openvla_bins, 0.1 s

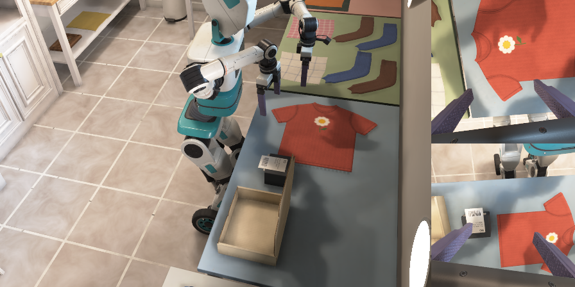R 224 -171 1790, 14 68 72, 48 -68 55, 128. L 414 -318 2026, 7 72 69, -23 69 -69, 128. Base. Camera 1452, -7 -72 -69

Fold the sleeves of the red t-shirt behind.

126 134 121 135 140 136 255 128 128 128 128 128 128 255 128 128 128
